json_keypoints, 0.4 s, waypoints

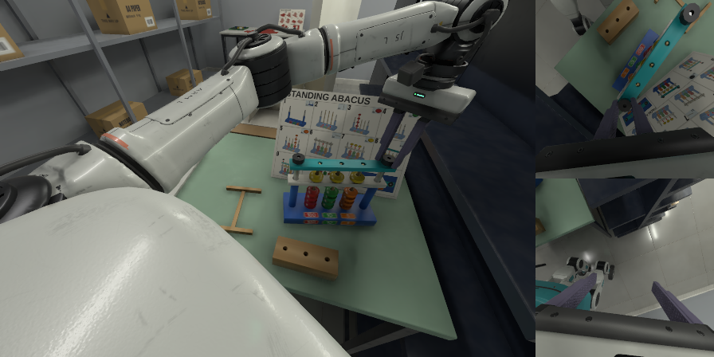R 250 -340 287, 0 0 -100, 0 -100 0, 128. L 581 120 210, 0 0 -100, 7 100 0, 28. Base. Head 46 44. Camera 127 59 493, 50 52 -69, 72 -70 0
{"right": {"points": [250.1, -340.1, 406.8, 250.2, -266.0, 286.8, 250.1, -414.0, 286.7]}, "left": {"points": [580.6, 121.0, 329.9, 582.4, 144.4, 209.8, 579.2, 96.4, 210.0]}, "base": [0.0, 0.0, 0.000], "head": [0.800, 0.768]}

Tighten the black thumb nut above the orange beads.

{"right": {"points": [250.6, -340.0, 406.8, 250.6, -266.0, 286.9, 250.6, -414.0, 286.8]}, "left": {"points": [580.3, 120.9, 329.8, 588.7, 150.8, 209.9, 573.5, 91.2, 209.7]}, "base": [-0.1, 0.0, 0.000]}
